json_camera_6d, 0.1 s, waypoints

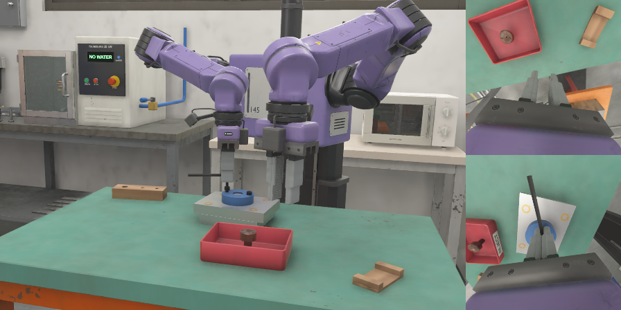R -13 50 1129, -2 98 18, -2 -18 98, 5. L 84 65 799, -3 98 18, 77 14 -62, 24. Base. Camera 360, 2 -98 -18
{"right": {"position": [-0.013, 0.050, 1.129], "rotation": [-1.000, -0.017, -0.020, -0.016, -0.181, 0.983], "gripper": 0.005}, "left": {"position": [0.084, 0.065, 0.799], "rotation": [0.632, -0.127, 0.765, 0.775, 0.137, -0.618], "gripper": 0.024}, "base": [0.000, 0.000, 0.000]}

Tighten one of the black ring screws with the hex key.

{"right": {"position": [-0.013, 0.051, 1.129], "rotation": [-0.929, -0.093, 0.358, 0.369, -0.163, 0.915], "gripper": 0.000}, "left": {"position": [0.084, 0.065, 0.799], "rotation": [0.632, -0.127, 0.764, 0.774, 0.137, -0.618], "gripper": 0.024}, "base": [0.000, 0.000, 0.000]}
